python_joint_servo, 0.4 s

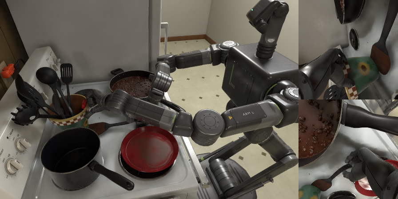R joints 81 15 -73 93 57 -94 -112, 560 -12 38, 86 7 -51, -51 -1 -86, 25, tips 15 26 124, 23 67 125, 6 67 125, -10 41 66, -22 39 59. L joints 88 7 -72 42 99 -36 -98, 765 -25 115, 84 -11 -53, 13 99 0, 28, tips 16 -17 106, 16 -77 107, 6 -43 74, -10 -40 66, -21 -39 59. Torso joints 259. Camera 623 646 655, -15 -78 -61, -98 19 0
right.servo_j([1.408, 0.260, -1.273, 1.621, 0.988, -1.646, -1.956])
right.gripper.move(0.025)
right.move_thumb(0.015, 0.026, 0.124)
right.move_index(0.023, 0.067, 0.125)
right.move_middle(0.006, 0.067, 0.125)
right.move_ring(-0.010, 0.041, 0.066)
right.move_little(-0.022, 0.039, 0.059)
left.servo_j([1.539, 0.123, -1.254, 0.724, 1.737, -0.630, -1.717])
left.gripper.move(0.028)
left.move_thumb(0.016, -0.017, 0.106)
left.move_index(0.016, -0.077, 0.107)
left.move_middle(0.006, -0.043, 0.074)
left.move_ring(-0.010, -0.040, 0.066)
left.move_little(-0.021, -0.039, 0.059)
torso.move(0.259)

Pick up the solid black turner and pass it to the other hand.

right.gripper.move(0.013)
right.move_thumb(0.015, 0.032, 0.124)
right.move_index(0.023, 0.060, 0.125)
right.move_middle(0.006, 0.060, 0.125)
right.move_little(-0.021, 0.039, 0.060)
left.gripper.move(0.027)
left.move_little(-0.021, -0.039, 0.060)
